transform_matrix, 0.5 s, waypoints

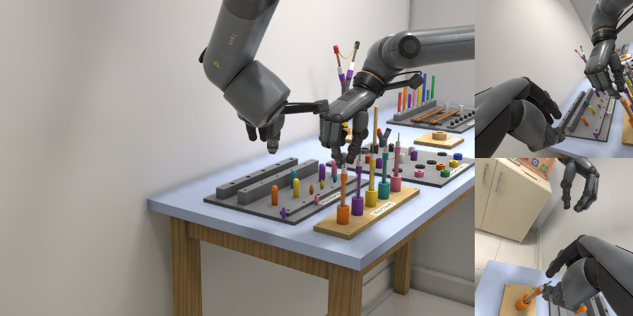R 421 -89 139, 1 8 -100, 54 84 8, 5, tips 17 31 124, 25 61 125, 6 44 74, -13 40 66. L 487 87 207, 17 -48 -86, -50 71 -50, 14, tips 17 -32 124, 25 -62 124, 6 -62 125, -14 -63 121. Camera -12 1062 491, 48 -83 -28, -87 -50 -1
right matrix: -0.840 0.543 0.010 0.421 0.542 0.836 0.085 -0.089 0.038 0.077 -0.996 0.139; gripper: 0.005; thumb: 0.017 0.031 0.124; index: 0.025 0.061 0.125; middle: 0.006 0.044 0.074; ring: -0.013 0.040 0.066
left matrix: -0.848 -0.502 0.168 0.487 -0.515 0.708 -0.483 0.087 0.124 -0.496 -0.859 0.207; gripper: 0.014; thumb: 0.017 -0.032 0.124; index: 0.025 -0.062 0.124; middle: 0.006 -0.062 0.125; ring: -0.014 -0.063 0.121

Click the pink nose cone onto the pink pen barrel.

right matrix: -0.840 0.543 0.010 0.421 0.542 0.836 0.085 -0.088 0.038 0.077 -0.996 0.163; index: 0.025 0.062 0.125; ring: -0.013 0.040 0.067
left thumb: 0.017 -0.031 0.123; index: 0.025 -0.062 0.125; middle: 0.006 -0.063 0.125; ring: -0.014 -0.062 0.121
